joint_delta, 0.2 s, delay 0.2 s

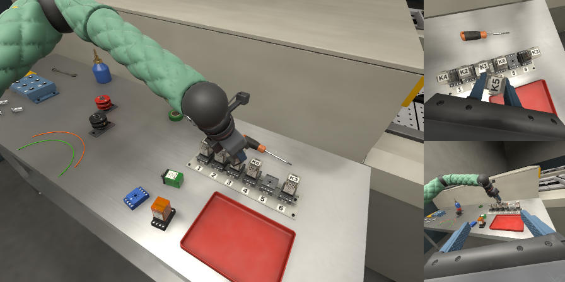R joints 29 31 5 136 -89 70 -8, 592 -185 265, 38 92 -9, 92 -39 -2, 110. L joints 123 49 -120 113 -101 72 80, 804 275 149, 46 15 -88, 29 -96 -2, 34. Torso joints 533. Camera 630 -95 564, 20 70 -68, 97 -25 2

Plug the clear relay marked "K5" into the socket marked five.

R499500500501500500500500 L460509531433569367149490
